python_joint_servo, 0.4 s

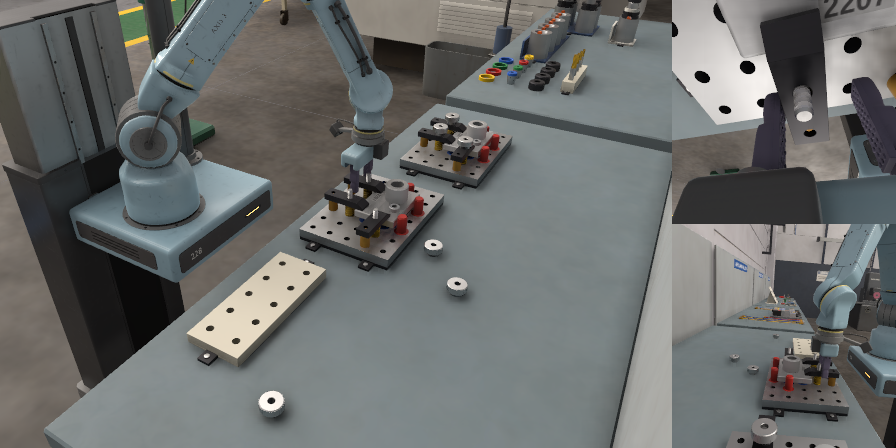R joints -44 33 -3 120 -4 31 31, 379 292 68, -1 0 -100, -1 -100 0, 45. Torso joints 503. Base. Camera 871 -672 667, -42 72 -56, 86 51 0
arm.servo_j([-0.774, 0.583, -0.047, 2.096, -0.067, 0.549, 0.545])
arm.gripper.move(0.045)
torso.move(0.503)
base.move(0.000, 0.000, 0.000)

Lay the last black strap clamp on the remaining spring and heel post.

arm.servo_j([-0.775, 0.569, -0.048, 2.095, -0.072, 0.564, 0.541])
arm.gripper.move(0.050)
